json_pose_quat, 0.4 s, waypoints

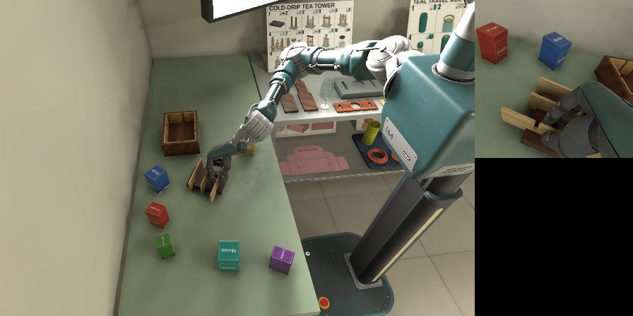R 520 -163 43, 14 31 -94, 91 -42 0, 2, tips 15 37 125, 24 54 126, 6 55 126, -10 40 67, -21 39 60. Base. Camera 544 430 787, -10 -66 -74, -99 15 0
{"arm": {"position": [0.520, -0.163, 0.043], "rotation": [0.094, -0.830, -0.530, -0.145], "gripper": 0.002, "thumb": [0.015, 0.037, 0.125], "index": [0.024, 0.054, 0.126], "middle": [0.006, 0.055, 0.126], "ring": [-0.010, 0.040, 0.067], "little": [-0.021, 0.039, 0.060]}, "base": [0.000, 0.000, 0.000]}

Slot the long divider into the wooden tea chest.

{"arm": {"position": [0.523, -0.168, 0.079], "rotation": [0.092, -0.828, -0.534, -0.147], "gripper": 0.000, "thumb": [0.017, 0.051, 0.120], "index": [0.022, 0.049, 0.123], "middle": [0.005, 0.049, 0.123], "ring": [-0.010, 0.040, 0.064], "little": [-0.020, 0.039, 0.057]}}
